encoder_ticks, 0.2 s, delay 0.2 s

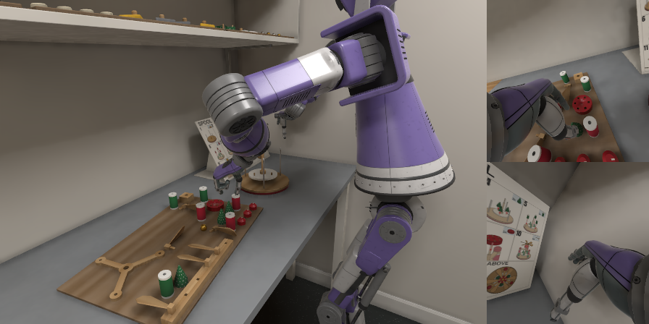R joints -63 132 30 108 25 -79 140, 490 -399 172, 27 -32 -91, 59 -69 42, 96, tips 15 -12 123, 21 106 124, 4 106 125, -13 107 122. L joints 83 60 -114 124 14 -65 122, 395 206 96, 8 -20 -98, -91 -41 0, 23, tips 15 -20 124, 15 -73 125, 6 -44 74, -10 -41 66. Torso joints 520. Base. Camera -135 899 501, 53 -78 -33, -84 -54 -4
1327,3550,2391,3276,2333,1148,3645,96,15,-12,123,21,106,124,4,106,125,-13,107,122,2991,2732,751,3462,2203,1304,3431,23,15,-20,124,15,-73,125,6,-44,74,-10,-41,66,520,0,0,2048

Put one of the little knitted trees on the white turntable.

1325,3551,2391,3274,2333,1149,3646,96,15,-12,123,21,106,124,4,106,125,-13,107,122,2978,2716,729,3426,2177,1326,3453,23,15,-20,125,15,-73,126,6,-44,75,-10,-41,66,521,0,0,2048
